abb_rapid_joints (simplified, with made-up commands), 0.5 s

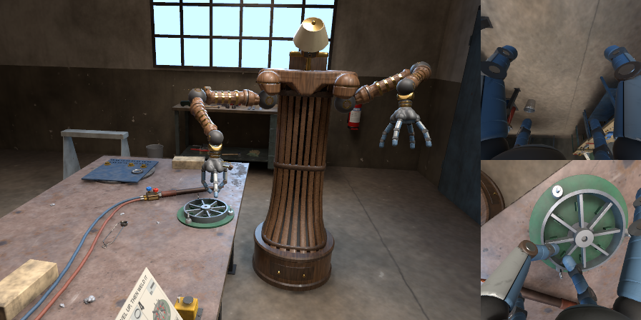R joints 70 94 -112 106 83 -63 110, 638 -453 865, 11 0 -99, 31 -95 4, 16, tips 0 -17 179, 146 0 158, 0 18 179, -141 0 162. L joints 95 117 -84 127 102 -64 -3, 550 480 1161, 32 4 -95, -75 62 -23, 195, tips 0 110 179, 110 0 179, 0 -110 179, -110 0 179. Torso joints 309. Base. Camera 2238 -54 1571, -94 -15 -31, -17 99 3
T_ROB_R: MoveAbsJ [69.5,94.3,-111.8,106.5,83.4,-62.8,110.3], v10, fine, tool0;
T_ROB_R: g_MoveTo 15.7;
T_ROB_R: Set_thumb [0.0,-17.5,178.7];
T_ROB_R: Set_index [145.5,-0.1,157.8];
T_ROB_R: Set_middle [0.5,17.8,179.1];
T_ROB_R: Set_ring [-140.7,0.1,162.2];
T_ROB_L: MoveAbsJ [95.5,116.6,-83.7,126.6,102.5,-64.4,-3.4], v10, fine, tool0;
T_ROB_L: g_MoveTo 195.4;
T_ROB_L: Set_thumb [0.0,109.7,178.8];
T_ROB_L: Set_index [109.8,0.0,178.8];
T_ROB_L: Set_middle [0.0,-109.8,178.8];
T_ROB_L: Set_ring [-109.8,0.0,178.8];
Set_torso [308.9];
Set_base [0.0,0.0,0.0];

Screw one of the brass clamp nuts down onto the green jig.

T_ROB_R: MoveAbsJ [69.1,95.8,-111.3,106.5,87.4,-63.8,80.2], v40, fine, tool0;
T_ROB_R: g_MoveTo 15.5;
T_ROB_R: Set_thumb [0.0,-17.4,178.7];
T_ROB_R: Set_index [145.3,-0.1,158.3];
T_ROB_R: Set_middle [0.5,17.6,179.1];
T_ROB_R: Set_ring [-142.0,0.1,160.6];
T_ROB_L: MoveAbsJ [95.4,116.6,-83.9,126.7,102.3,-64.3,-3.3], v10, fine, tool0;
Set_torso [311.4];
